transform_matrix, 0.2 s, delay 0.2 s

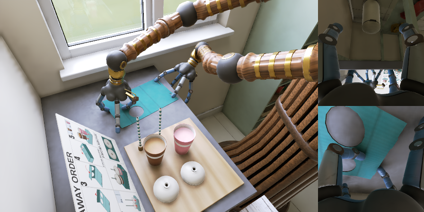R 800 -136 860, 15 3 -99, 98 15 16, 56, tips 0 -34 164, 143 0 160, 2 41 169, -146 0 158. L 501 -317 810, 59 39 -71, -81 31 -50, 195, tips 0 110 179, 110 0 179, 0 -110 179, -110 0 179. Base. Camera 628 513 1585, -4 -67 -74, -100 5 1
right matrix: -0.152 0.976 0.153 0.800 0.988 0.150 0.029 -0.136 0.005 0.155 -0.988 0.860; gripper: 0.056; thumb: 0.000 -0.034 0.164; index: 0.143 0.000 0.160; middle: 0.002 0.041 0.169; ring: -0.146 0.000 0.158
left matrix: -0.029 -0.808 0.588 0.501 -0.869 0.311 0.386 -0.317 -0.495 -0.500 -0.711 0.810; gripper: 0.195; thumb: 0.000 0.110 0.179; index: 0.110 0.000 0.179; middle: 0.000 -0.110 0.179; ring: -0.110 0.000 0.179
base: 0.000 0.000 0.000

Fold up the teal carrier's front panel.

right matrix: -0.141 0.974 0.180 0.799 0.990 0.139 0.026 -0.139 0.000 0.182 -0.983 0.856; gripper: 0.041; thumb: 0.000 -0.038 0.167; index: 0.147 0.000 0.157; middle: -0.007 0.020 0.156; ring: -0.146 0.000 0.157
left matrix: -0.063 -0.839 0.541 0.504 -0.889 0.293 0.351 -0.314 -0.453 -0.459 -0.765 0.794; gripper: 0.185; middle: 0.003 -0.087 0.185; ring: -0.072 0.003 0.187
